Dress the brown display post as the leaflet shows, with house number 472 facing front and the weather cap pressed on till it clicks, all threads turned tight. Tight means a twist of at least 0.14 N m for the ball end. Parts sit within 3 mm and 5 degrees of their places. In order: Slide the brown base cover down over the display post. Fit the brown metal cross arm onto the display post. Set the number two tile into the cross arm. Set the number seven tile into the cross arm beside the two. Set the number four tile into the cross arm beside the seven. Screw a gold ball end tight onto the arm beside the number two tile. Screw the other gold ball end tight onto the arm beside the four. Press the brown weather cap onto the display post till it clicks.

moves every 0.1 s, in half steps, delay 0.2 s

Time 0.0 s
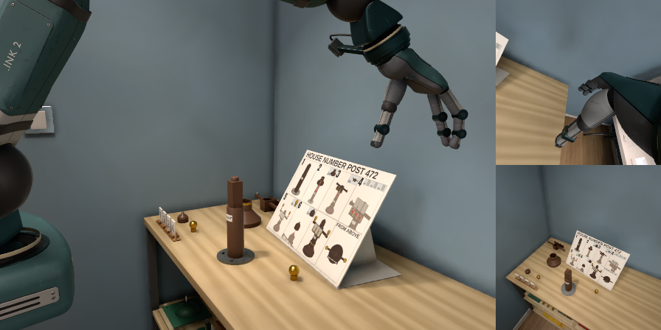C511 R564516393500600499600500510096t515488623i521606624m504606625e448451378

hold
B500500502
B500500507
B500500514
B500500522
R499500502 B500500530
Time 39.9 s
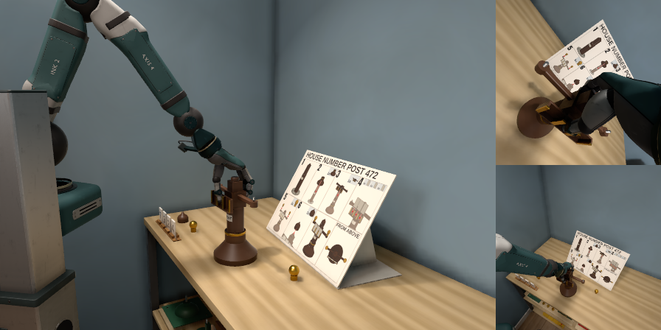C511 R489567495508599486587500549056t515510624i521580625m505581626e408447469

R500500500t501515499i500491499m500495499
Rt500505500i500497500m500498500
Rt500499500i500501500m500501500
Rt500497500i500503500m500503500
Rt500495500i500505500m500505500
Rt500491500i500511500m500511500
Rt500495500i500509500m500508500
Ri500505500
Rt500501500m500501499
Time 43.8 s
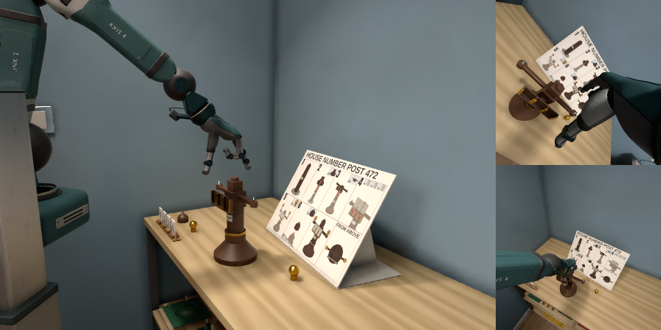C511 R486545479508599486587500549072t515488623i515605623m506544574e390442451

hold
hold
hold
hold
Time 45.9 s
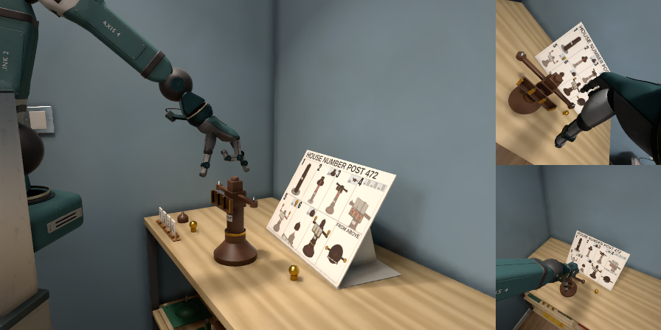C511 R485545476508599486587500549071t515488623i515605624m506544574e389442445

R430526590520500505500t500511500i500489500
R423542599523498507500t500513500i500488500
R422554602522498509500t500513500i500488500
R423564600523498511500t500511500i500488500
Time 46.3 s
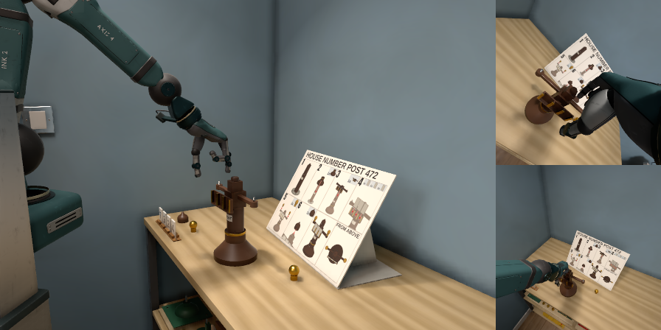C511 R475548489506600495587497549044t515505624i515585625m506544574e385442445

R426572598523500511500t500509500i500487500
R427578596523500513500t500509500i500494500
R427582596523500513500t500510500i500494500
R426582593522500515500t500501500
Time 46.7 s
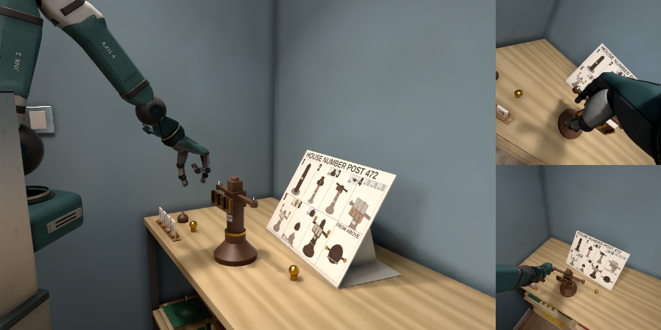C511 R460560508499599511587495549022t515519625i515569626m506544574e391443451

R427582591519500516500t500503499i501492498m500500498
R429582592519500516500t500505500i500499500m499500500
R434580586519500516500t500504499i500497499
R450570562514500511500t501507499i501495499m500500498
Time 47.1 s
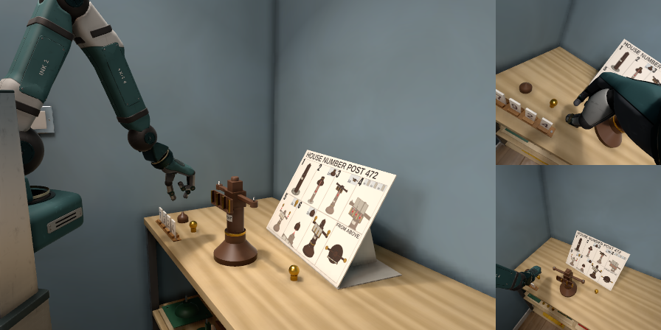C511 R446577527489596525588497548012t515526624i515562625m507544574e401450468

R469556536508500506500t500501500i500499500m501500500
R486532515t500503499i500498499m500500499
R493512505t500499501i499505501m500500502
hold
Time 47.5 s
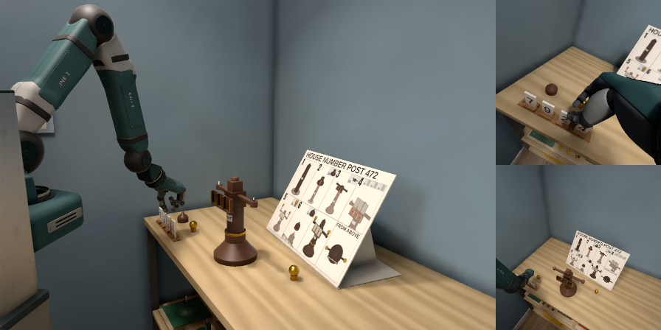C511 R436591541482593533588500548003t515532624i516558624m506544573e407460485

Rm500500501
hold
hold
hold
R499500502
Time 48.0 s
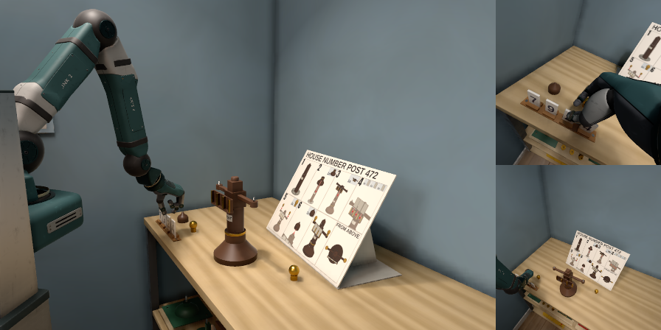C511 R435593541481592534588500548007t515531625i515562625m506544574e407461486

hold
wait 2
R500512500
R500522500
R500526500
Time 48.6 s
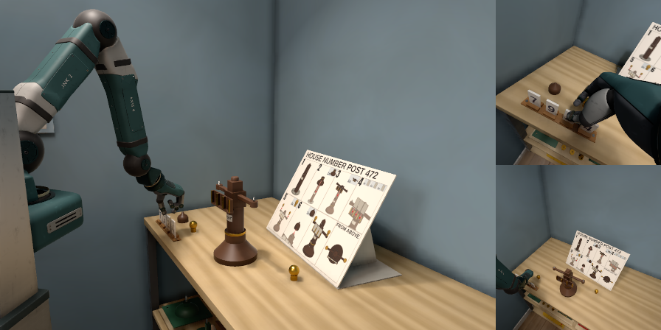C511 R435593542481592534588500548007t515531625i515562625m506544574e407461486

R502522501
R500514500
hold
hold
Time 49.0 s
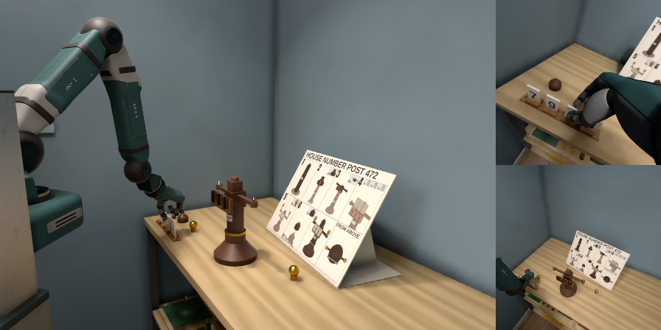C511 R435598542481592534588500548007t515531625i515562625m506544574e410465490

hold
Rt500506500i501495500
hold
Rt500506500i501495500
Rt500506500i500495500
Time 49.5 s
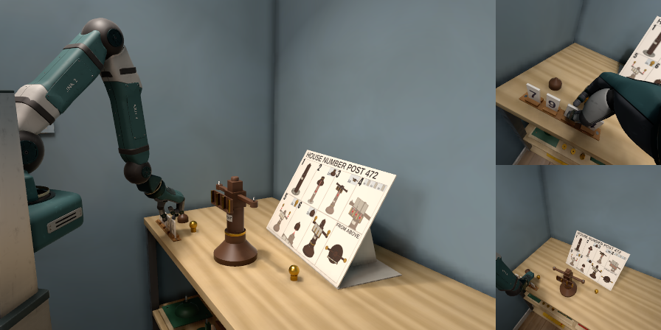C511 R435598542481592534588500548003t515534625i516560626m506544574e410465490

Rt500505500i500495500
Rt500503500i500497500
Rt500504498i501495498m500500499
Rt501509496i502492496m500500497
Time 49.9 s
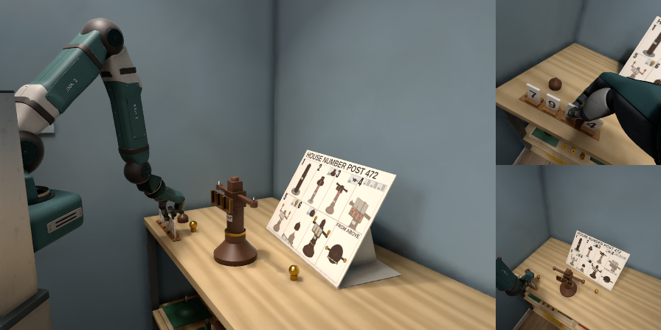C511 R435598542481592534588500548000t515539625i516556626m506544574e410465490

hold
Rt500510497i501492497m500500497
Rt500509498m500500497
Rm500500497
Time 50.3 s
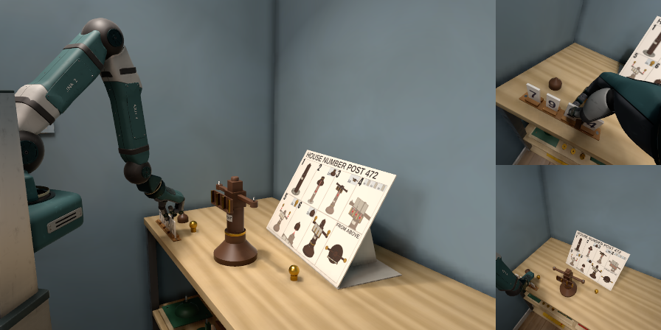C511 R435598542481592534588500548000t516540624i517555625m506544572e410465490

hold
R503486499t501508497m500500497
R505462498
R519432493495498496500
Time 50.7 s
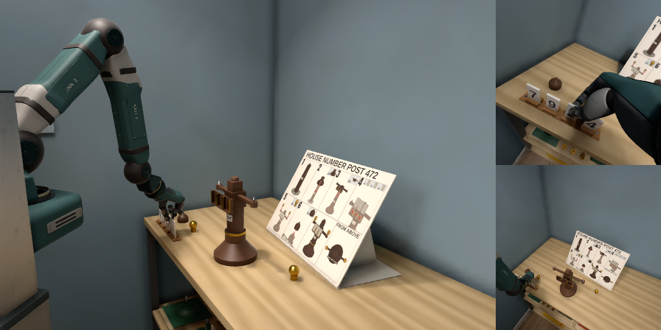C511 R435598542481592534588500548000t515540625i516555625m506544568e410465490

R543404485488494492500m500500497
R562386477483492489500
R569382471482492487500
R574386462480492486500m500501498
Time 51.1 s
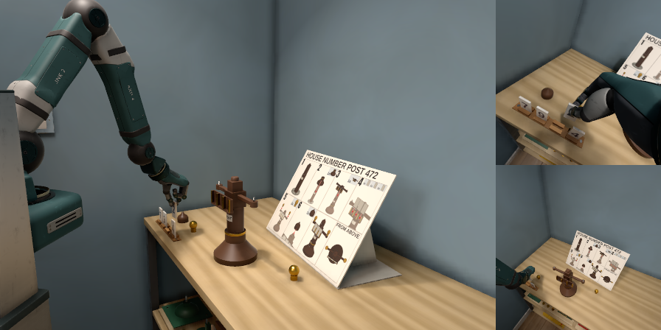C511 R441582539485595529587499550000t515540624i516555625m506544565e405456480

R578394449479492488500
R579418429478496490500
R578452407478500491500
R569482404481504493500
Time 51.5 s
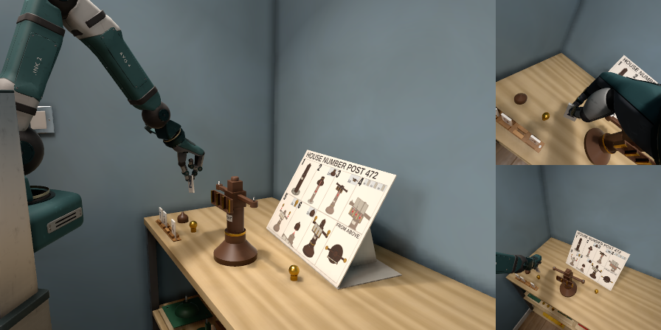C511 R454562532492598517584498555000t515540624i516555625m506545563e396446461

R552502421488506497500
R532508449495506497500
R517506475
hold
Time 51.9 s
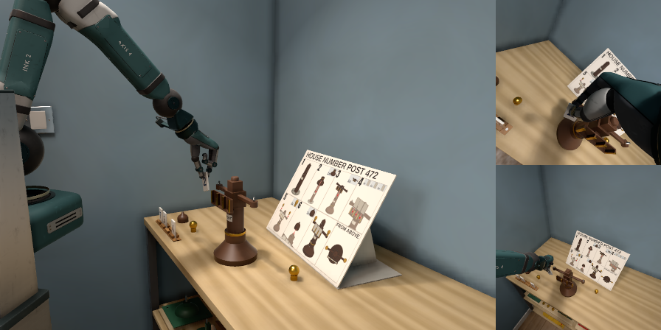C511 R468556513496600505585501552000t515540624i516555625m506545563e394444454

R504500495498500499500
R502500496
hold
hold
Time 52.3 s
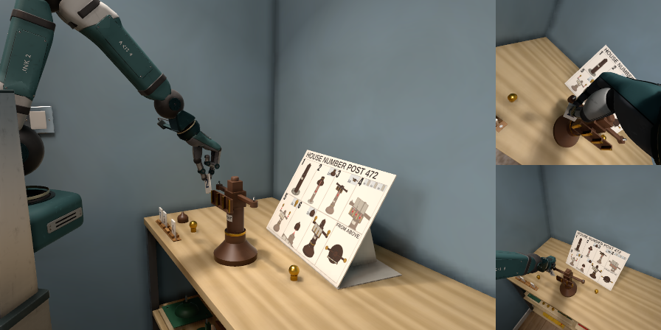C511 R470557511497600504585501552000t515540624i516555625m506545563e395445454

R504498491502502496500
R507494481503504493500
R510492476503506493500
R510492474503506495500
R511492477500502496500
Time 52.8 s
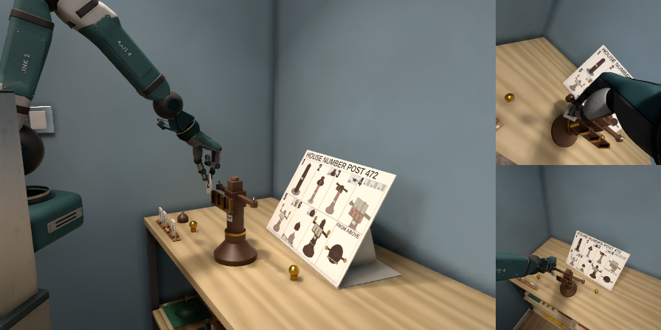C511 R470556510499600505586499551000t515540624i516555625m506545563e394444453

R512492479497500496500
R509494486496500498500
R503496493
R500482500
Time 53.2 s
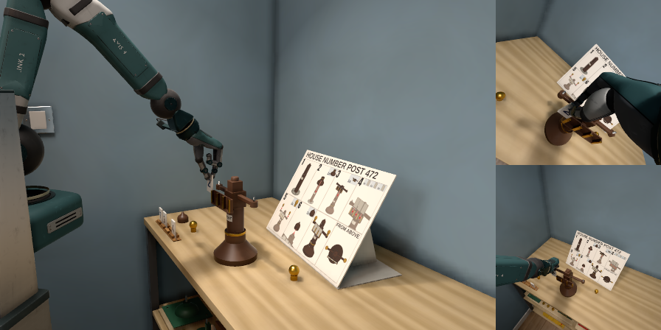C511 R473554505503600505587495549000t515540624i516555625m506545563e393444451

R500468496498498499500
R514472471494498495500
R532490442488500492500
R544500428486500493500
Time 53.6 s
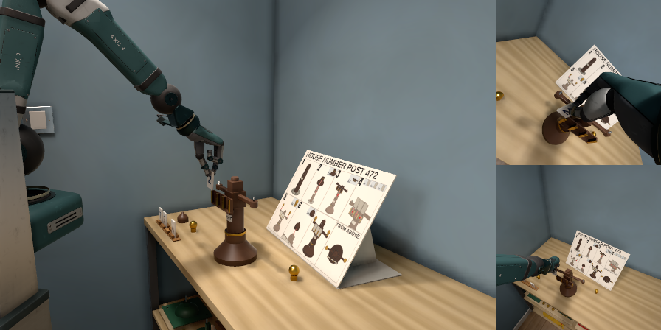C511 R473551504503600504587495549000t515540624i516555625m506545563e390443449

R545502426484500492500
R538504436486500493500
R528506451489500495500
R516506472
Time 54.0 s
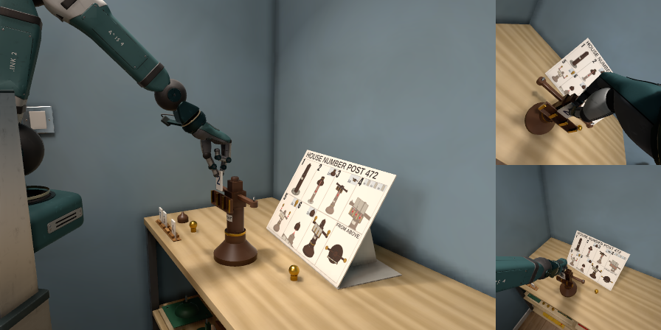C511 R481550491509600495586495550000t515540624i516555625m506545563e391443447

hold
hold
hold
R501500498
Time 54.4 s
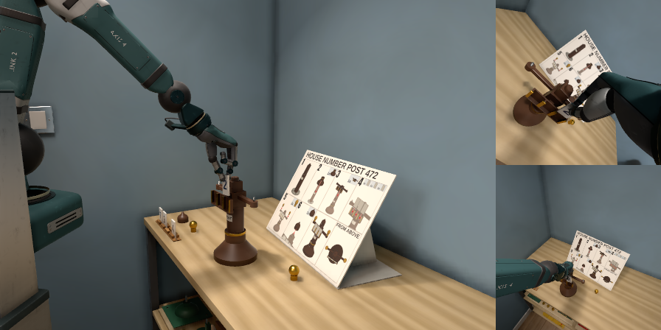C511 R485551485511599491586495551000t515540624i516555625m506545563e392443447

hold
R501500498
hold
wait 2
R504500497501500498500
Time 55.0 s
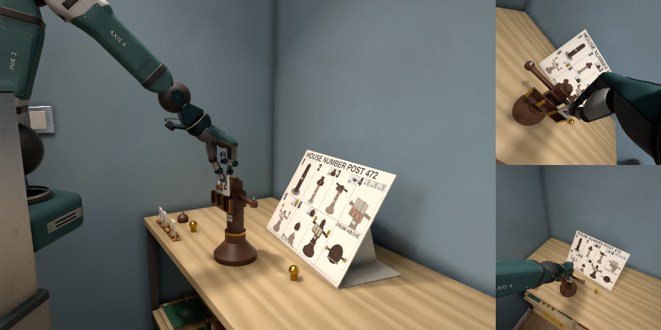C511 R485551484511599491586495550000t515540624i516555625m506545563e392443447

R505502494
R503504493
R502506496500500500500
R500506500
R500506500
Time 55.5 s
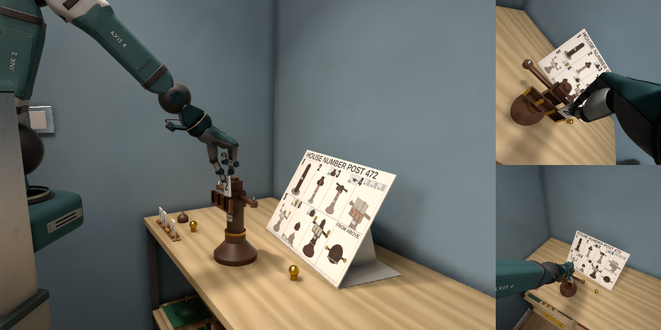C511 R485551483512599490586495550000t515540624i516555625m506545563e393443447

R500504500
hold
R502500501
R504500502
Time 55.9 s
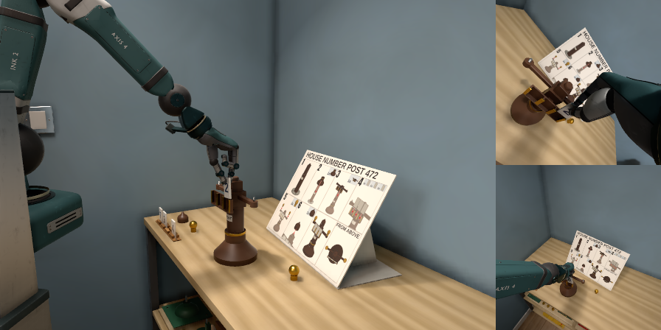C511 R486552483512599490586495550000t515540624i516555625m506545563e394444447

R503500504
R500500504500498500500
R497500505
R496500505
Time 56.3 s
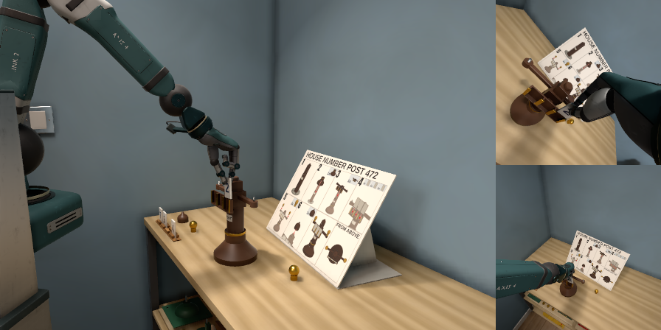C511 R486552484512599491586495550000t515540624i516555625m506545563e394444448

R496504503
R499506502
R500508500
R500508500
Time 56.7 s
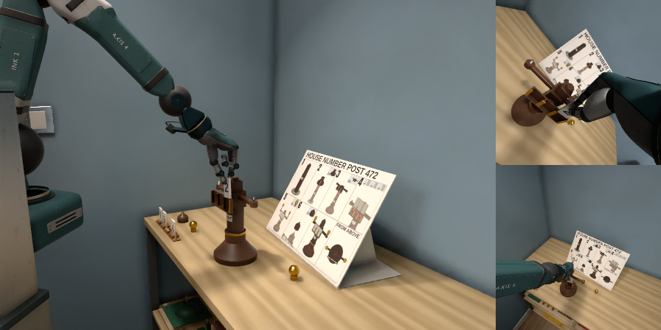C511 R485553484512599491586494551000t515540624i516555625m506545563e394444448

hold
hold
R500500500
hold
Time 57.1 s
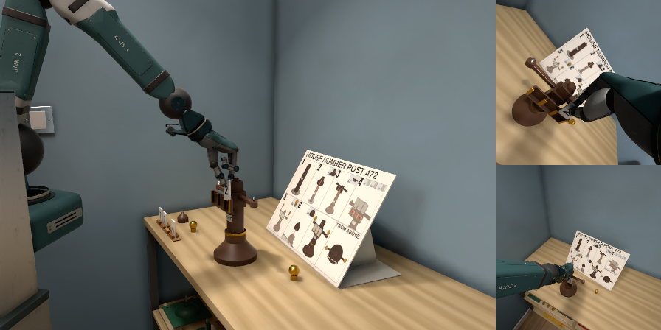C511 R485554484512599491586495551000t515540624i516555625m506545563e395444448

R500502500
R499510497501500498500
R500518496500500496500
R501522494500500496500
R501522494500500496500
R500520496
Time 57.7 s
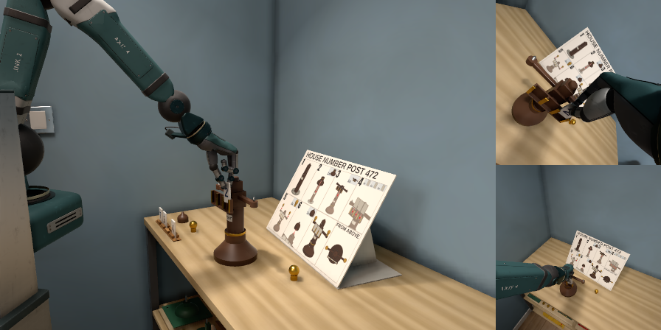C511 R485556484513599491586493551000t515540624i516555625m506545563e396444449

R501516498
R500510500
R500504500
hold
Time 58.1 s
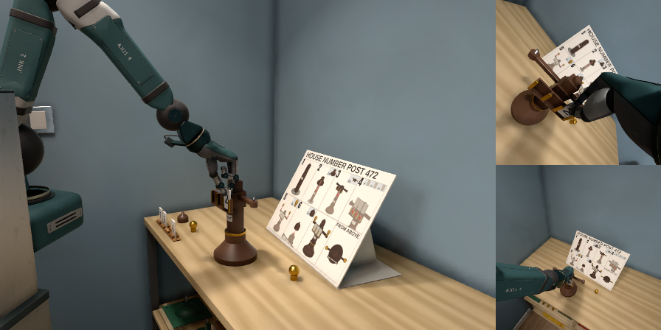C511 R486560483515598491586492551000t515540624i516555625m506545563e399445449

hold
Rt500504499i501495499
Rt499500500i500499500
Rt500498500i500502500
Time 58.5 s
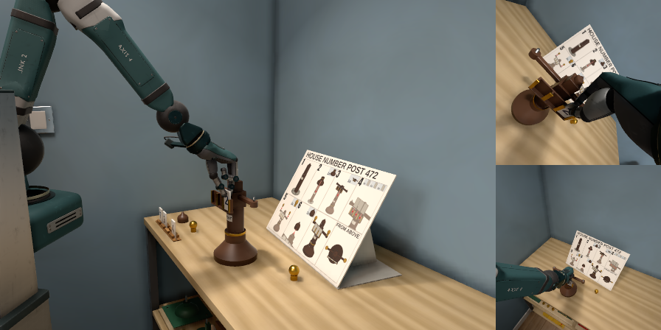C511 R486561483515598491586492551000t515540624i516555625m506545563e400445450

Rt500496500i499504500
Rt500492499i499507499m500500502
Rt500493500m500497504
Rt500496500i500503500m500500505
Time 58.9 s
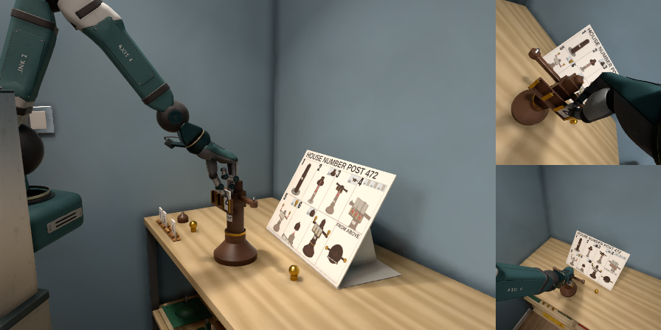C511 R486561483515598491586492551000t515537625i516557626m506545563e400445450

Rm500498505
R500486500m500500507
R500462500
R490446511506504501500
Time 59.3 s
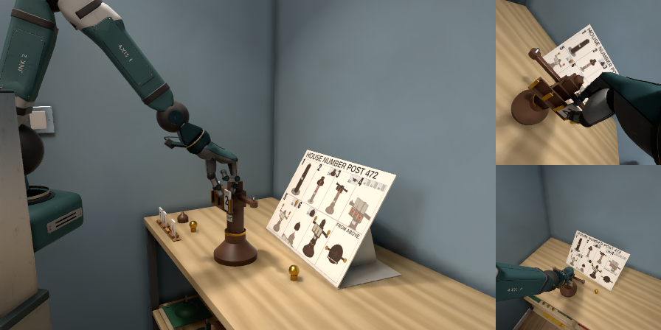C511 R486561483515598491586492551007t515531624i516563625m507544568e400445450

R473440533516510503500m500501502
R452462559523510507500
R435504580527506509500
R426538593526500510500
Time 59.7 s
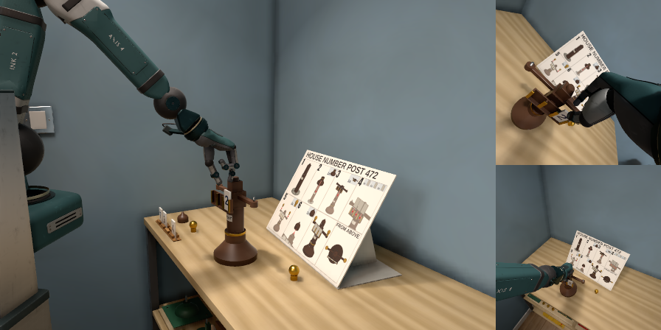C511 R483551486514599496587490548007t515531624i516562625m507543574e391443447

R425552599523498511500
R423556600523496511500
R420558601523494511500
R420558601523494513500
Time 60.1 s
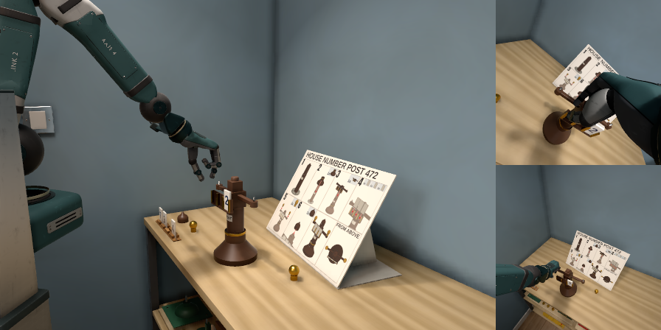C511 R469555504507599513589488544007t515531624i516562625m507544574e390443449

R420560601522494515500
R422560602521494517500
R420560601521494517500
R420560601520496519500
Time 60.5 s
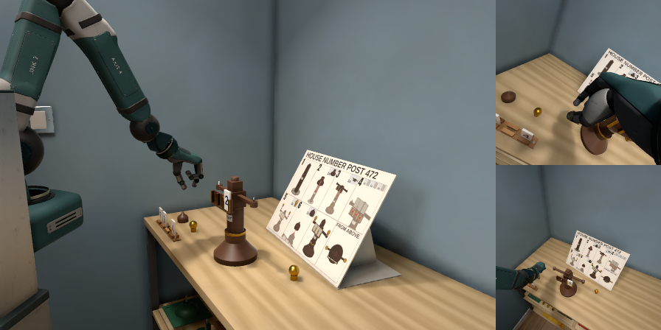C511 R453567524498596528588489545007t515531624i516562625m507544574e397446461

R420560601520496519500
R421560599519496520500
R423560596517498519500
R435556580514498518500
